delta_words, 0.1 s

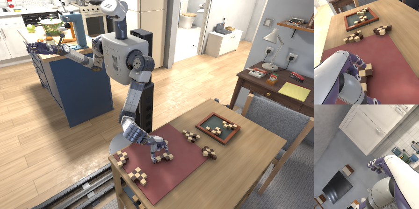R -675 420 1079, 30 -15 -94, -90 -37 -23, 96, tips 15 -12 123, 21 106 124, 4 106 125, -13 107 122, -28 104 102. L 53 783 614, 27 93 -25, -68 0 -73, 54, tips 15 0 125, 15 -94 126, 6 -43 74, -10 -41 66, -21 -39 60. Base. Camera 883, 3 60 80, 100 -5 0

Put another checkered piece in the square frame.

R right 0 L left 48 down 5 near 31 tipaway 1 tipleft 2 open 1t500500500i500499500m500500500r500500500l501500499 B500500500
